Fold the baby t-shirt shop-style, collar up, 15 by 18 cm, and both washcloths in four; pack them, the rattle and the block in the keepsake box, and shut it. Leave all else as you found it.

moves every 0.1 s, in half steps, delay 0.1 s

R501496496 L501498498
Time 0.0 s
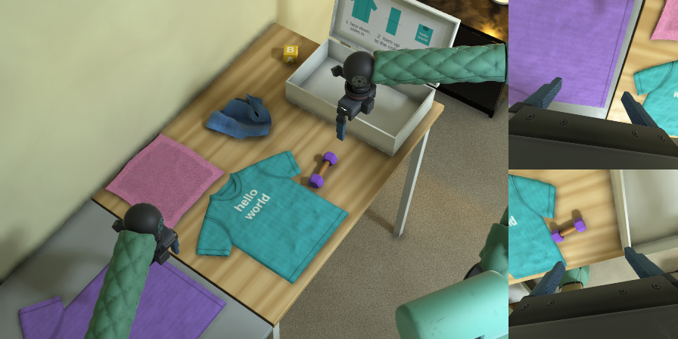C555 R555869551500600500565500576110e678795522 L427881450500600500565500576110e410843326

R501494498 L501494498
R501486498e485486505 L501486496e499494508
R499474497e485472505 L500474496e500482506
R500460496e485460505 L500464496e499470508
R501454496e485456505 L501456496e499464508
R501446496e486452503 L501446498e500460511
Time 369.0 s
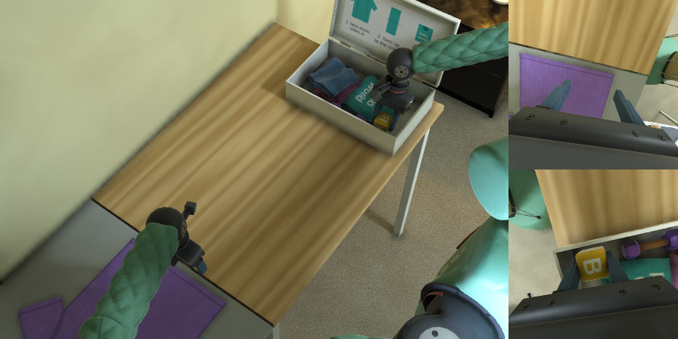C555 R580899572484597480420500561044e702793560 L448872450511598514580500440079e431765327

R500538496
R501534498
R501526496
R501516496
hold
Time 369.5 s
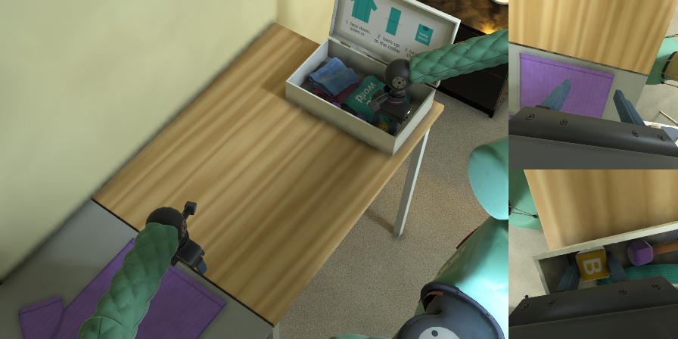C555 R580909572484597480421500561044e699796561 L448872450511598514580500440079e431765327

R499498497
hold
hold
R501496498500500500511
hold
hold
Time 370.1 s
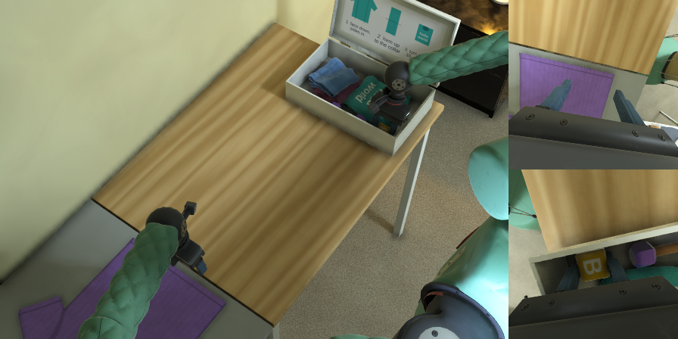C555 R580910572484597480420500561052e699797561 L448872450511598514580500440079e431765327

hold
hold
hold
R501484498e490498505
R502466501e494488504
R504438506
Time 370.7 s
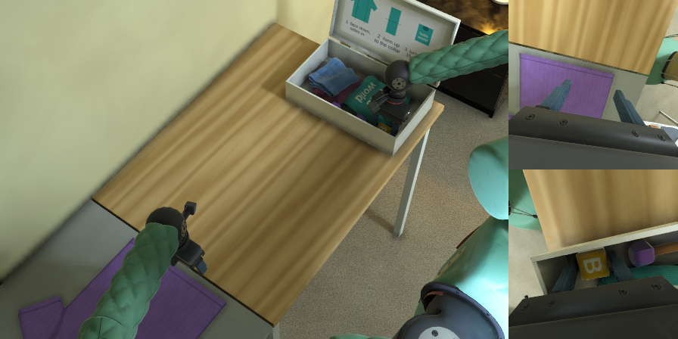C555 R580907572484597480420500561055e700795561 L448872450511598514580500440079e431765327

R503414508500500500503
R501400515501500498500
R498400523501498498507
R489404534
R483408543503500499503
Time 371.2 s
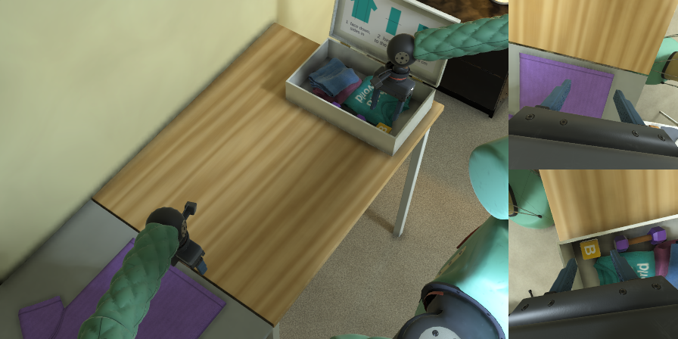C555 R580883578485597480420500560062e705788560 L448872449511598514580500440079e431765327

R481408548
R485408550503500499503
R488410553e475484514
R492416553501500498500
R496428548
